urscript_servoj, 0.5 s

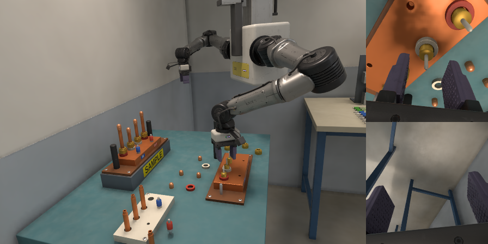R joints 5 102 -13 138 -87 76 -135, 309 -399 278, 0 0 -100, 0 -100 0, 94. L joints 58 84 -92 127 66 -66 -42, 318 405 98, 0 0 -100, 100 0 0, 44. Torso joints 454. Base. Camera 605 1237 519, -15 -94 -30, -98 18 -8
servoj([0.0904, 1.7868, -0.2207, 2.4003, -1.5171, 1.3264, -2.3524]) # right
rq_move(0) # right
servoj([1.0202, 1.4612, -1.5986, 2.2084, 1.1535, -1.1574, -0.7303]) # left
rq_move(137) # left
set_torso([0.454])
set_base([0.000, 0.000, 0.0000])

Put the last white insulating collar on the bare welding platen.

servoj([0.0879, 1.7849, -0.2210, 2.4022, -1.5205, 1.3259, -2.3496]) # right
servoj([1.0300, 1.1492, -1.5855, 2.1675, 1.0898, -1.2895, -0.4777]) # left
rq_move(118) # left
set_base([0.000, 0.000, 0.0004])
